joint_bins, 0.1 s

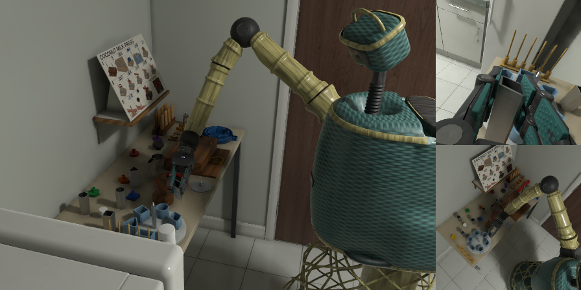R joints 130 23 11 113 66 -49 25, 681 -60 146, 6 92 -39, 100 -7 0, 28. Torso joints 580. Camera 426 1236 1005, 7 -88 -46, -100 -9 2

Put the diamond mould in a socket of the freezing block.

124 134 133 129 133 127 122 45 128
